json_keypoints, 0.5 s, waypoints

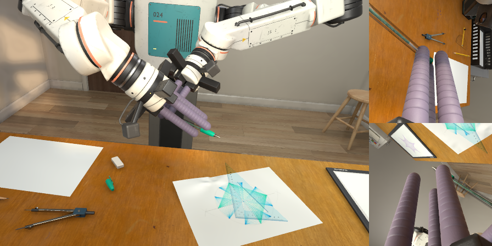R 714 111 214, -11 79 -60, 11 -59 -80, 26. L 641 30 197, 71 -45 -55, 24 -58 78, 11. Camera 1175 85 463, -88 -1 -47, -5 100 7
{"right": {"points": [727.1, 15.3, 285.1, 711.1, 124.1, 231.9, 716.1, 97.2, 195.2]}, "left": {"points": [556.1, 83.2, 262.7, 645.0, 20.9, 209.3, 637.7, 38.7, 185.2]}}

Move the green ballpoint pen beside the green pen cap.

{"right": {"points": [715.8, -21.3, 262.4, 704.2, 64.9, 176.7, 709.6, 27.6, 150.7]}, "left": {"points": [543.1, 82.5, 219.6, 620.9, 13.7, 158.7, 619.9, 27.9, 144.7]}}
